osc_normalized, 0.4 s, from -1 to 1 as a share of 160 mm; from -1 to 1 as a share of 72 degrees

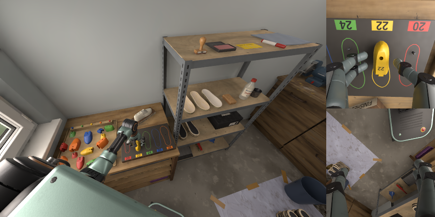R 182 -280 937, 1 -10 -100, 15 98 -10, 126, tips 0 -75 146, 12 74 147, -12 74 147. L 436 347 895, 1 -1 -100, -55 83 -1, 51, tips 0 34 145, 12 -33 147, -12 -34 146. Base. Camera 127 29 1680, 65 24 -72, 35 -94 0

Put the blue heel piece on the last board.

[0.000, 0.000, 0.000, 0.000, 0.000, 0.000, -1.00, 0.000, 0.000, 0.000, 0.000, 0.000, 0.000, 0.000, 0.000, 0.000, -0.139, 0.153, 0.194, 0.001, -0.001, 0.018, 0.18, 0.000, 0.000, 0.000, 0.000, 0.000, 0.000, 0.000, 0.000, 0.000, 0.000, 0.000, 0.000]
